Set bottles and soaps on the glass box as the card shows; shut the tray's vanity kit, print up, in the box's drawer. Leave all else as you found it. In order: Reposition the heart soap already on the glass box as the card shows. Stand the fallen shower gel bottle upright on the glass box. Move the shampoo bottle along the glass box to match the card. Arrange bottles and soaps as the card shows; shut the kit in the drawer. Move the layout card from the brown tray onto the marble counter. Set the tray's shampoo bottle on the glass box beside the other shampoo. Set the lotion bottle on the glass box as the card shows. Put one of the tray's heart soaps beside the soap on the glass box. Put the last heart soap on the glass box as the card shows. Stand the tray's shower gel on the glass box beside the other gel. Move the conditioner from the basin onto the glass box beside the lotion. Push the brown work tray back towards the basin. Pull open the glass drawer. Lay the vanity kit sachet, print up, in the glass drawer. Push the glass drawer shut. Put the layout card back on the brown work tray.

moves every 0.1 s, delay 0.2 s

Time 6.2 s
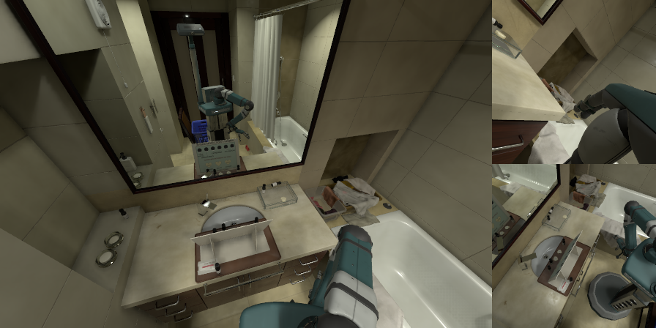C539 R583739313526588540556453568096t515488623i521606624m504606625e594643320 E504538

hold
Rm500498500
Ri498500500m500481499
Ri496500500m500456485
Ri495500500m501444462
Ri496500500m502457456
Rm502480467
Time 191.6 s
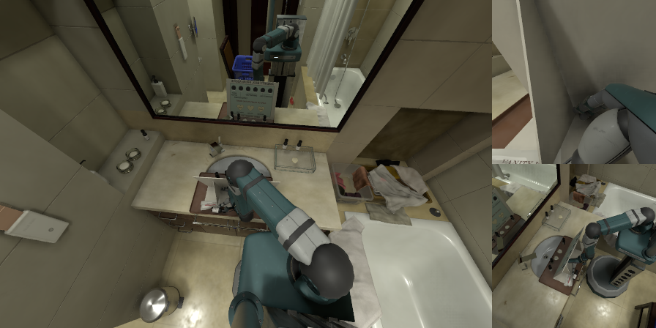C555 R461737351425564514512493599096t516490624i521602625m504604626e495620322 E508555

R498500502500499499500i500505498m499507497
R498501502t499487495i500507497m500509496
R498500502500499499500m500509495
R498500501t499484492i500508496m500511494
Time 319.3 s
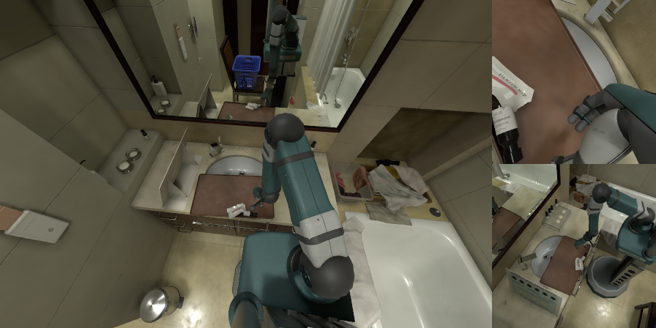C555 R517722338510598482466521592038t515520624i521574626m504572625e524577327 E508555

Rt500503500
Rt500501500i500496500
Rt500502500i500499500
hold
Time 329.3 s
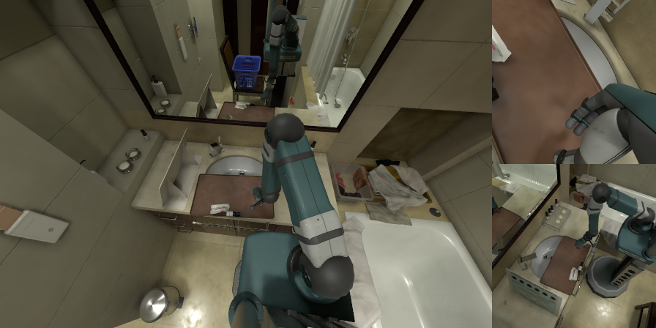C555 R517722338510598482466521592032t515523624i521570626m504571625e524577327 E508555

hold
hold
hold
hold
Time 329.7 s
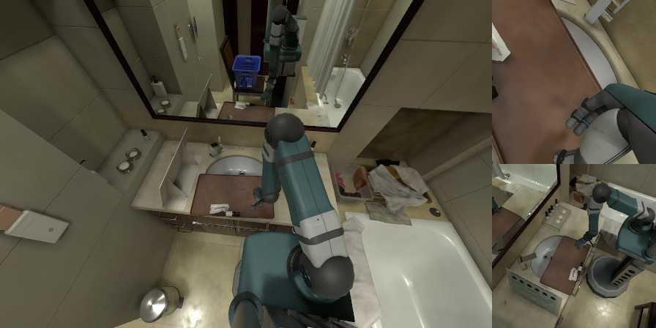C555 R517722338510598482466521592032t515523624i521570626m504571625e524577327 E508555

hold
hold
hold
hold
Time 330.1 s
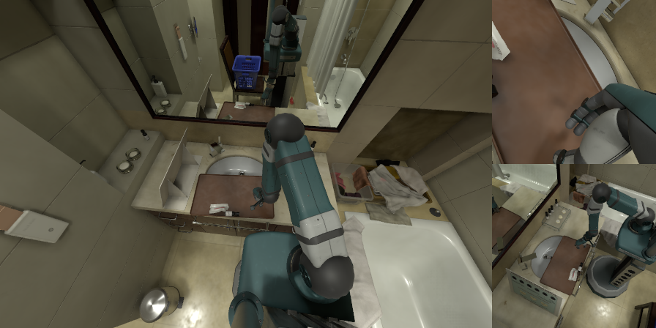C555 R517722338510598482466521592032t515523624i521570626m504571625e524577327 E508555

hold
hold
hold
hold
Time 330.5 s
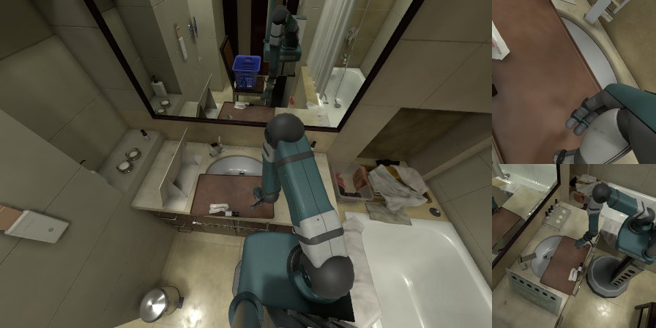C555 R517722338510598482466521592032t515523624i521570626m504571625e524577327 E508555

hold
hold
hold
hold
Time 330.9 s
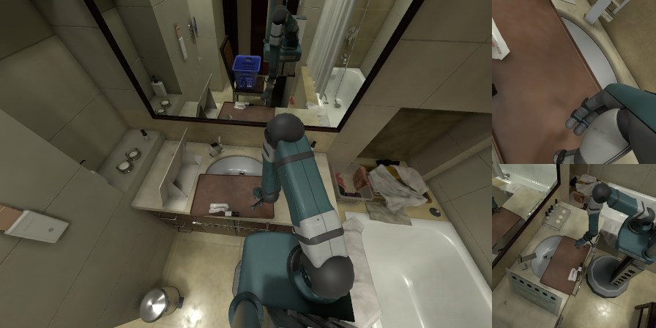C555 R517722338510598482466521592032t515523624i521570626m504571625e524577327 E508555

hold
hold
hold
hold
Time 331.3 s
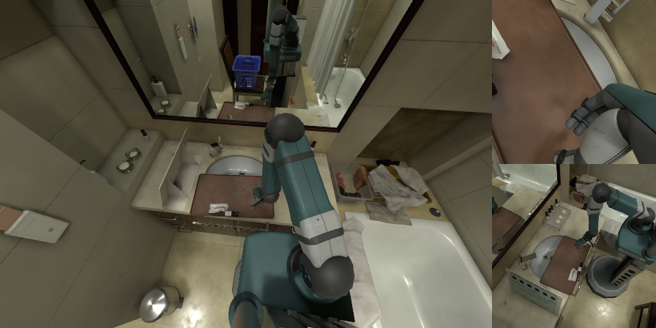C555 R517722338510598482466521592032t515523624i521570626m504571625e524577327 E508555

hold
hold
hold
hold
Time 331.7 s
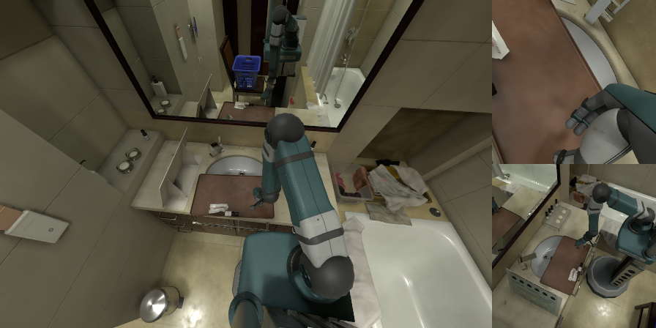C555 R517722338510598482466521592032t515523624i521570626m504571625e524577327 E508555

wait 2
Rt500496501i500505501m500496498
Rt500487502i498517502m500483487
Rt500475501i496525501m501474469
Rt500471498i495529497m502477460
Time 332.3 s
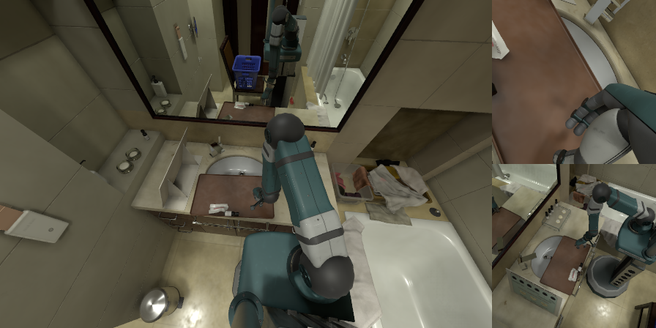C555 R517722338510598482466521592034t515522625i521573626m504569624e524577327 E508555

Rt501478497m502489467
Rt500487497m501498479
Rt500493499i499504499
Rm500500495
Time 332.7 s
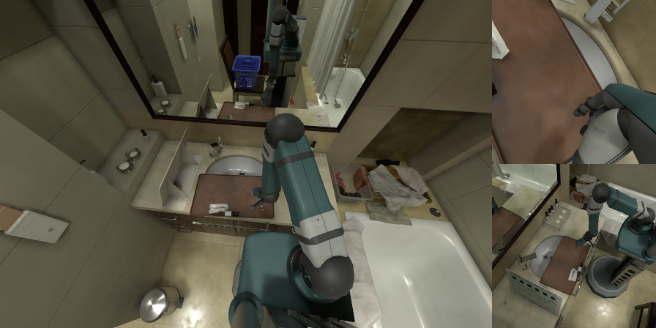C555 R517722338510598482466521592065t515493624i516603625m506543582e524577327 E508555

Rt500503501i499496501m500500498
R495500499500503502500t500513501i499488501
R489501496499506504500t500514501i500487501
R479501492498510508500t500513500
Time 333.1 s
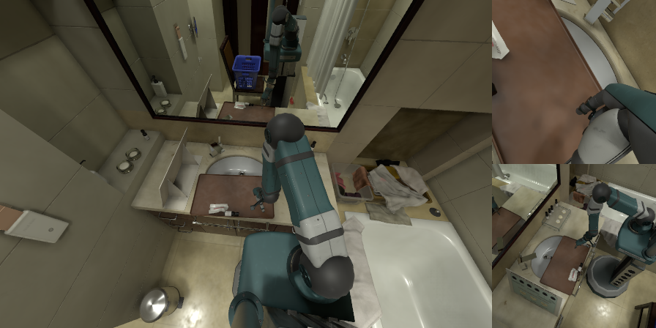C555 R517722338510598482467521592067t515490624i515601625m506543575e524577326 E508555

R469502488497515511500t500511500i500491500
R462503485496518514500t500513500i500489500
R458503484496520515500t500514500i500489500
R458503484495520516500t500511500i500490500
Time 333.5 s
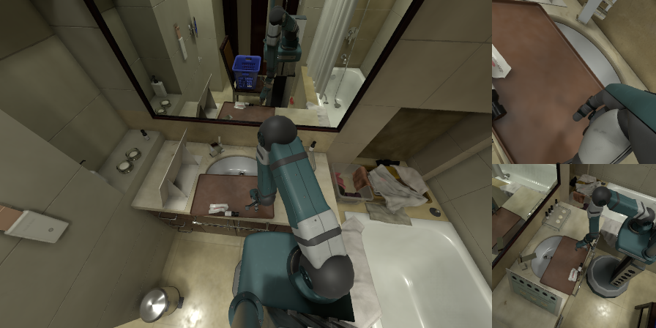C555 R506723334494597478481521596044t515506624i515588626m506543575e515579324 E508555

R460503485494519515500t500501500i500499500
R467503487495515512500i500499500
R476502490496510509500t500502500i500496500
R486501494497506505500
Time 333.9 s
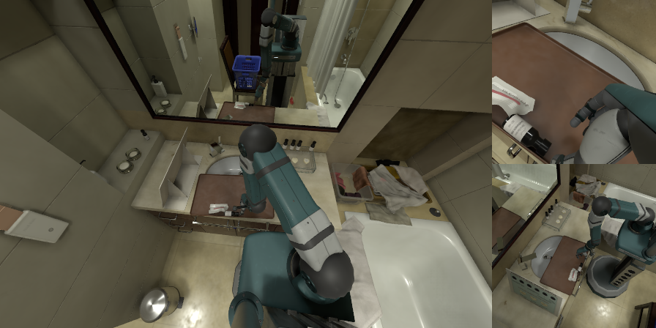C555 R489724328467591476503526596029t515517625i515578626m506543575e503583320 E508555

hold
Rt500504499i500495499m500500499
Rt500501500i500500499
R500500500
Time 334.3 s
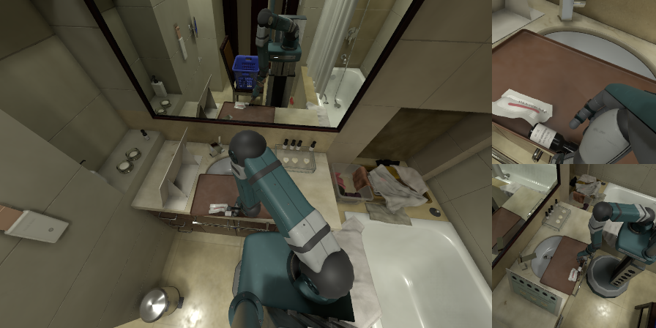C555 R484725326460588476508530595022t515520624i515572625m506543574e500583318 E508555

R497505501500499500500i500502500
R492512502500498500500m500500501
R490517502500498500500
R490519502500498500500
R493518502500498500500
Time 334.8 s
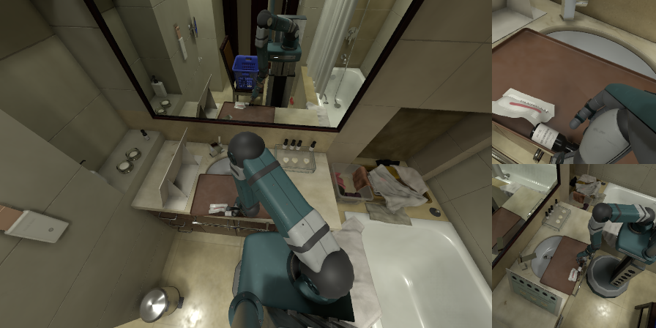C555 R481728326460588475507530595024t515520624i515574625m506543574e498587318 E508555

R496516501t500503500i500499500
R499514500t500505500i500496500
R500513500t500505500
R500509500t500505500i500496500
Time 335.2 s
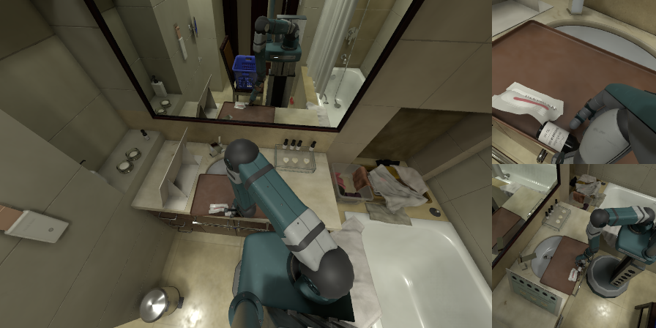C555 R479735327461588475505530595022t515521624i515574625m506543575e496595319 E508555

Rt500504500i500496500
Rt500504500
R501500500t500504500i500496500
Rt500504500i500496500
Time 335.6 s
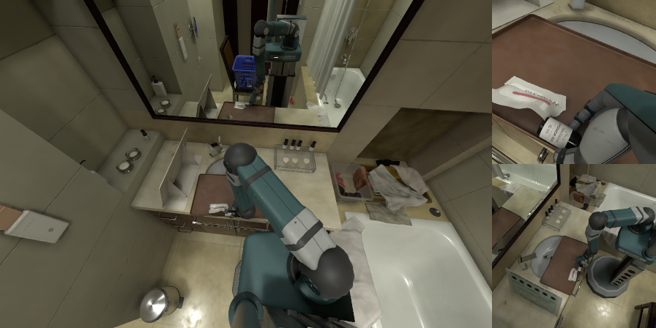C555 R478738327461588475505530595014t515527624i516569625m506543575e495597320 E508555

Rt500502499i500498499m500500499
Rt500506498i500494498m500500497
Rt500507498i501493498
Rt500508498m500500497
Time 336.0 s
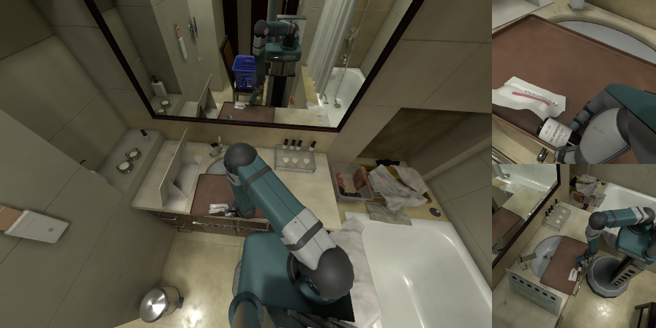C555 R479738327461588475505529595012t516528625i515568625m506543574e495597320 E508555

R504499501500501500500m500500497
R509498503500503500500m500500497
R515498506500504500500m500500497
R519497507500505500500m500500497
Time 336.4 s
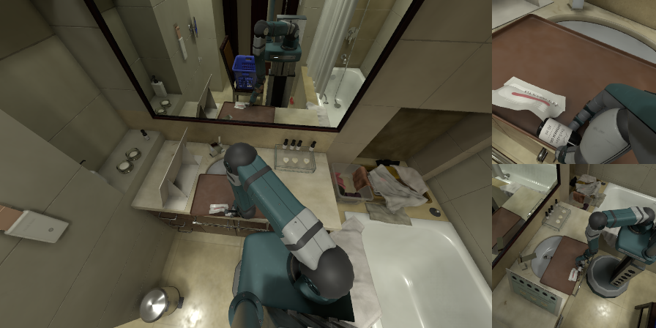C555 R480738327460588475506530595011t515529624i516567625m506544570e497597321 E508555

R523497507500507500500
R527498507500509501500m500500497
R531499507501510501500
R534500507501511501500t501507499m500500497
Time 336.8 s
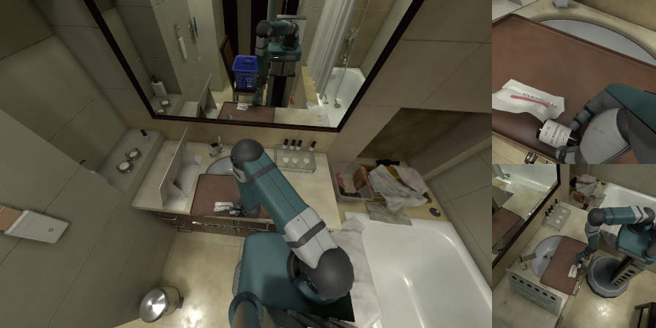C555 R488737330458588479514530594011t515529624i516567625m506544567e503596325 E508555

R536501504500511501500
R536501502500511501500
R535500501500511501500m500501499
R534500500500511501500
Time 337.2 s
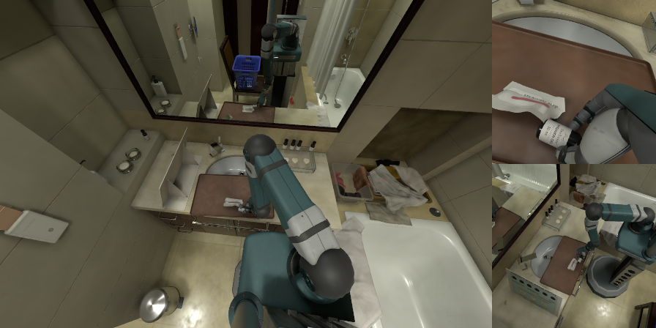C555 R502737332454588486529529591011t515529624i516567625m506544564e514598331 E508555

R532500498500511501500
R531500497501510501500
R527500497501509500500
R521500497500507500500
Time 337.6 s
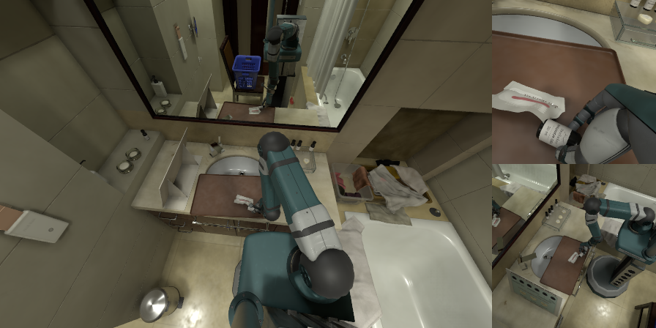C555 R515737332451587494543529585012t515529624i516567625m506544563e525601335 E508555

R513500498500505500500
hold
R502500500
hold
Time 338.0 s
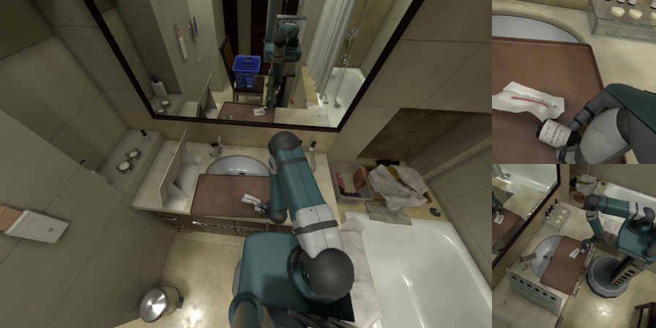C555 R522737331451587499550529581012t515529624i516567625m506545563e530602337 E508555

hold
hold
R500501497501501501500
R500502494501503502500
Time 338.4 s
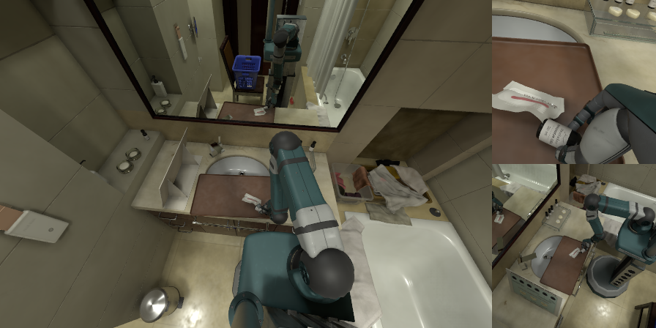C555 R523737331451587499550529581012t515529624i516567625m506545563e531602337 E508555

R500503492501503503500
R500502493502503502500t501505498i500495499
R500501495t501502500i500498500
R500501498500501501500t500499500i500501500
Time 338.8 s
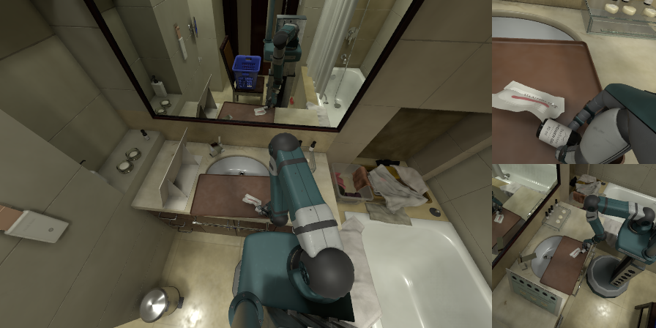C555 R522738329448586503553529580012t515529624i516567625m506545563e530606337 E508555

Rt500496500i500503500
Rt500495500i500504500
Ri500504500
Rt500497500
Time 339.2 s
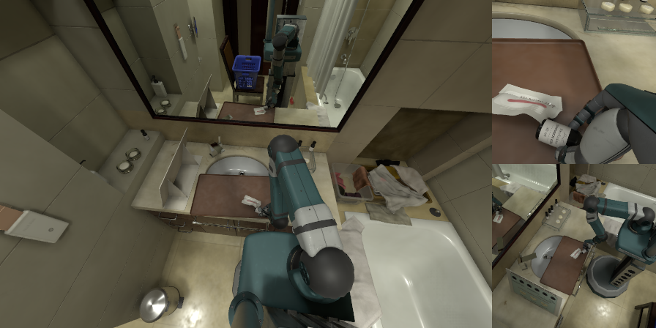C555 R522738328448585504553529579015t515527624i516570625m506545563e530606337 E508555

Ri500504500
hold
hold
Ri500503500
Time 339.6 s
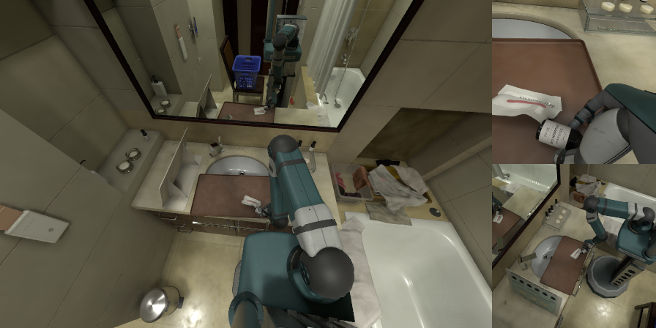C555 R522738328448585504553529579019t515523624i516572625m506545563e530606337 E508555

Ri500503500
hold
hold
hold
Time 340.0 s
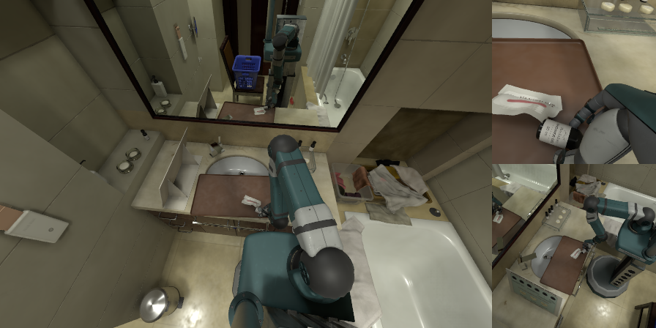C555 R522738328448585504553529579020t515523624i516573625m506545563e530606337 E508555

R500493500i500502501
R500485500
R500479500500498499500t500497500i499498500m500499504
R499477502500495497500m500499507
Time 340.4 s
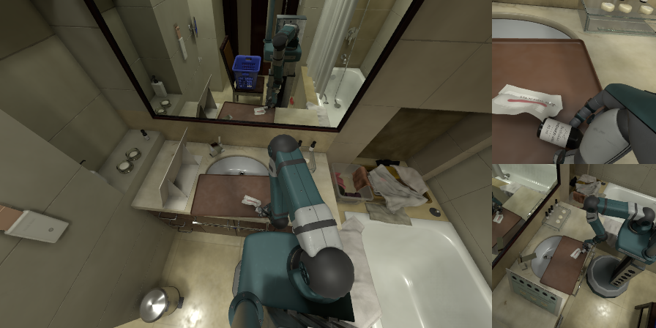C555 R522735328448585504553529579021t515523624i516575625m506545563e530603337 E508555

R498483504500490494500t500498500m500498507
R496491506500484491500i500499500m500500506
R495494508500480489500m500500505
R495494509500478488500
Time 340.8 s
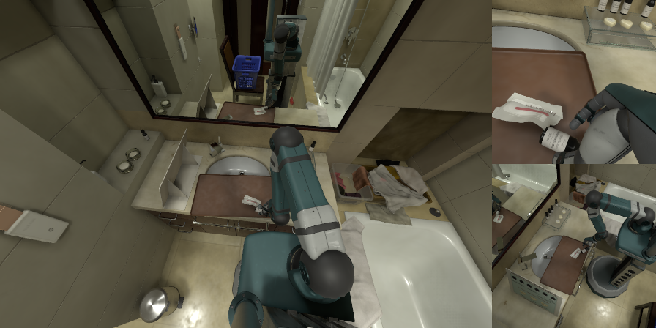C555 R522729330453588499546526585022t515521624i515573625m506543570e530593335 E508555

R495495509500477488500
R495495509500477488500
R495495509500478489500
R495495508500478489500
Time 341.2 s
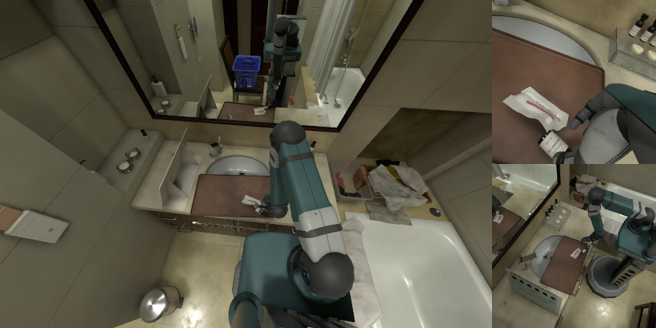C555 R521727333472595486520520596022t515521624i515573625m506543574e529585332 E508555

R495495507500477489500
R495495508501477490500
R495495507501479490500
R496496506500481492500
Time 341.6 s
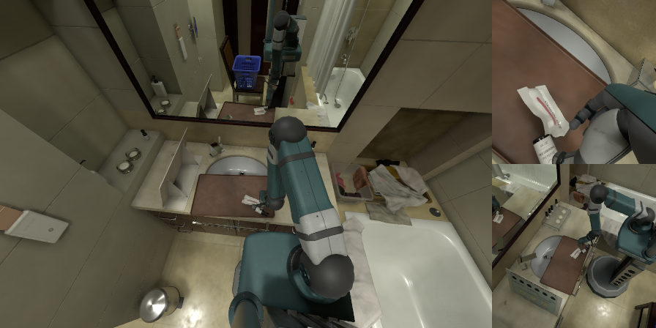C555 R520725336493598481491519598022t515521624i515573625m506543574e527580329 E508555

R497497504500485494500
R497498503500490496500
R498499501500495498500
hold
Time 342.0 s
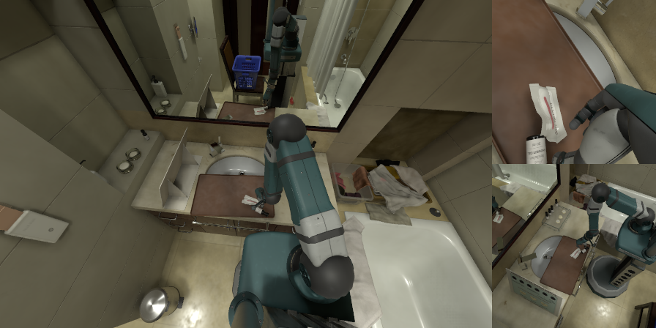C555 R519723338510598482467521592022t515521624i515573625m506543574e525578327 E508555

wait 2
Rt500499500i500502501m500500501
Rt500492501i501510502m499501509
Rt500480502i502521502m498514534
Rt501473500i503524500m497544548
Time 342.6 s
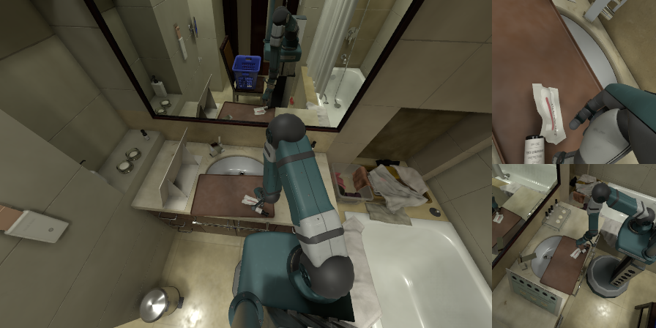C555 R519723338511598482466521592023t515521624i515574626m506543574e525578327 E508555

Rt501474497i504520497m498558540
Ri504513497m500544519
Rt500492498m501525502
Rm500512499
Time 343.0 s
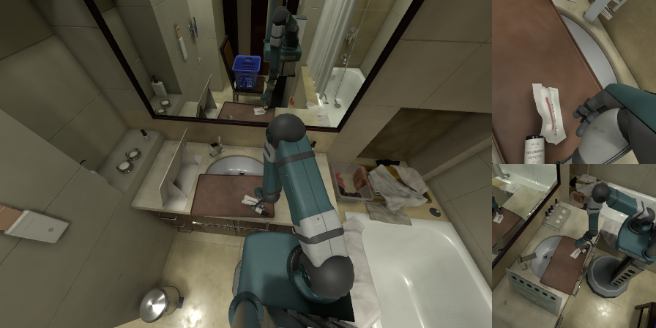C555 R519723338511598482466521592085t515493624i519599626m503588625e525578327 E508555

Rm500508500
Rt500515501i500491500m500488500
Rt500512501i500488500m500487500
Rt500514501i500487500
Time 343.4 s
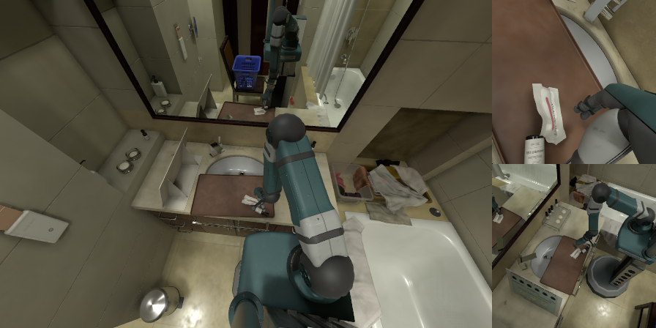C555 R519723338511598482466521592096t515488623i521605625m504605625e525578327 E508555

Rt500512500i501488500m500488500
Rt500513500i500486500m500488500
Rt500512500i500487500m500488500
Rt500511500i500488500m500488500
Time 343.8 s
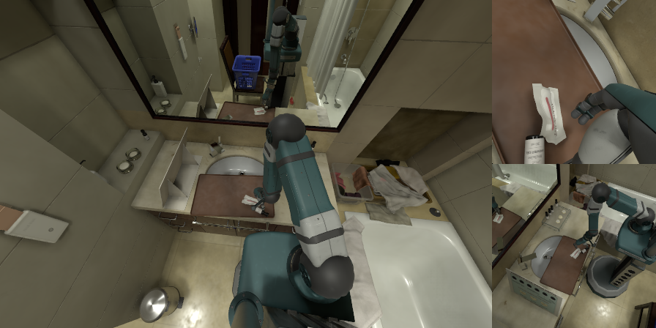C555 R519723338511598482466521592067t515506625i521588625m504588625e525578327 E508555

Rt500510500i500488500m500488500
Rt500509500i500489500m500488500
Rt500509500i500495500m500495500
Rt500503500i500496500m500496500
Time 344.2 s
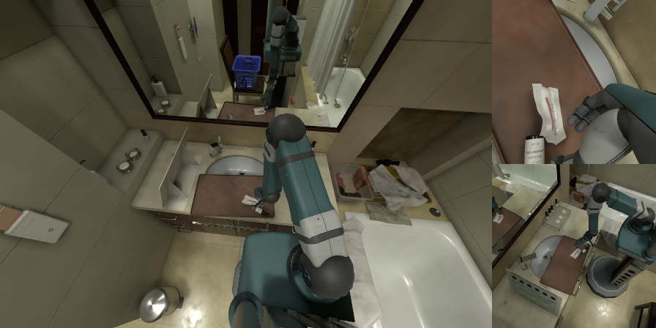C555 R519723338511598482466521592035t515520625i521570625m504571625e525578327 E508555

Rt500503500m500498500
Ri500499500m500499500
Rt500506498i500497499m500498499
Rt500501500i500499500m500499500
Rt500504499i500497500m500498500
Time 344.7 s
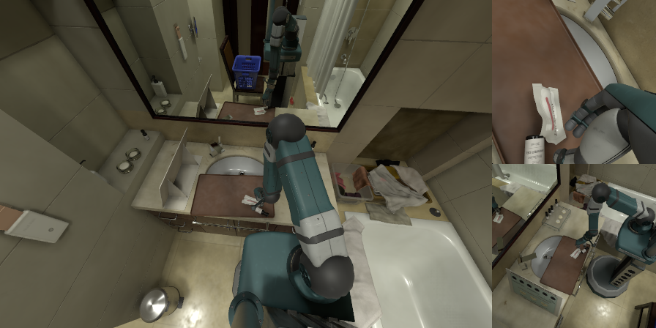C555 R519723338511598482466521592026t515525625i521566625m504567625e525578327 E508555

Rt500506499i500496499m500498499
Rt500500501i500501500m500501500
Rt500498501
R500501501500498499500t500497501i500502501m500501501
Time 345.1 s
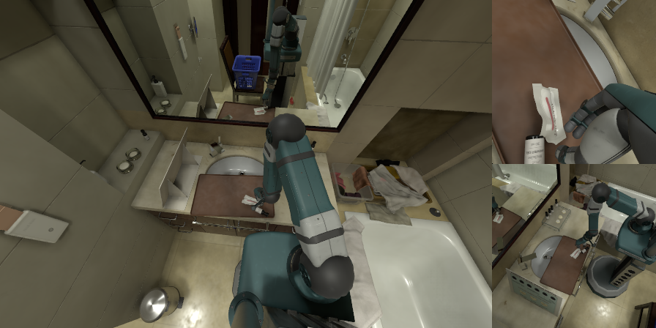C555 R519723338511598482466521592019t515530624i521564625m504566625e525578327 E508555

R499506502500495498500t500504499i500498500m500498500
R498512503499492496500t500501500i500501500m500501500
R498517505499488495500t500505499i500498500m500499500
R498518505499487494500t500499500i500501500
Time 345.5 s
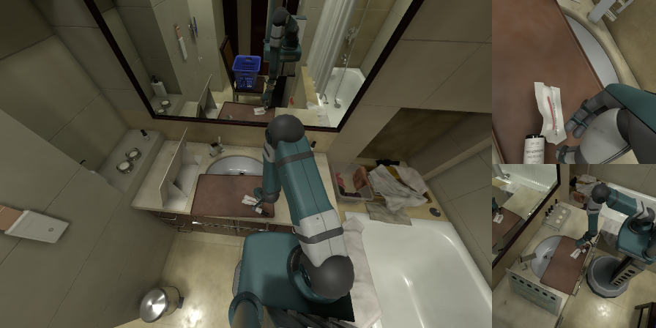C555 R519726339515597482461522589019t515530624i521564625m504565625e524580328 E508555

R498515505499489495500t500503499i500497499m500498499
R498511503499492497500t500506499i500496499m500497499
Ri500496499
hold
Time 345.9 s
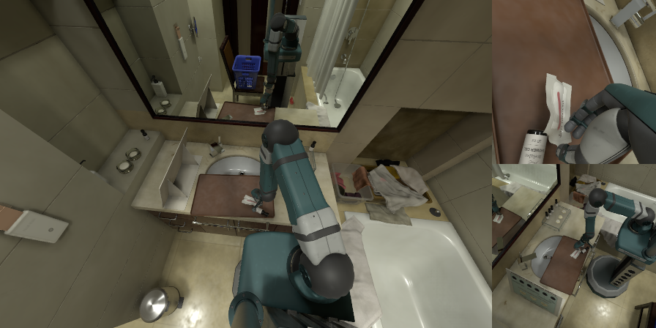C555 R518732341524596484449527582015t515533623i521562624m504564624e523586330 E508555

R500500500500500500500t500496501i500502501m500500501
R500500500t500497501i500502501m500501501
Rt500502500i500499500m500499500
Rt500505498i500497499
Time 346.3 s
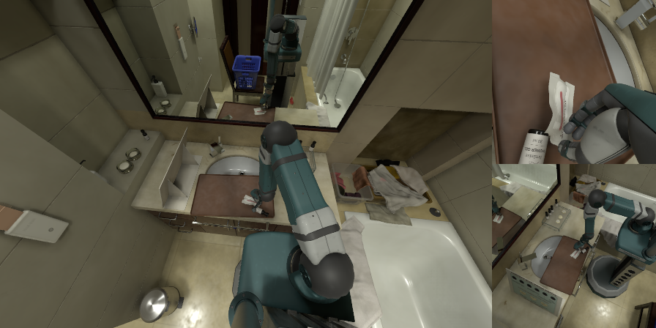C555 R518733341525595484448527581013t515534624i521562625m504563625e522586330 E508555

R500503500t500504499i500498499
R500507500t500497500i500501500m500501500
R500510500t500492502i500504501
R501510499m500502501
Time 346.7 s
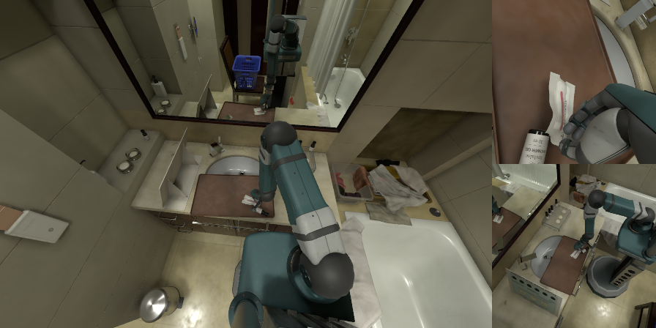C555 R518734341525595484448527581008t516538623i521560624m504562624e522587331 E508555

R501510499i500503501
R501510499
R500507500
Rt500499500
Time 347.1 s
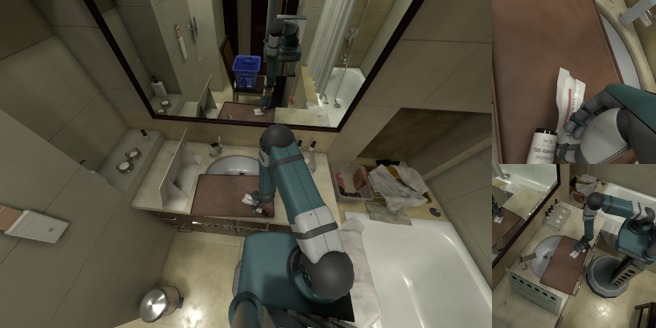C555 R518738341525596484448527581017t515531624i521562625m504564625e522592332 E508555

hold
Ri501504502
Ri501505502
R501504499
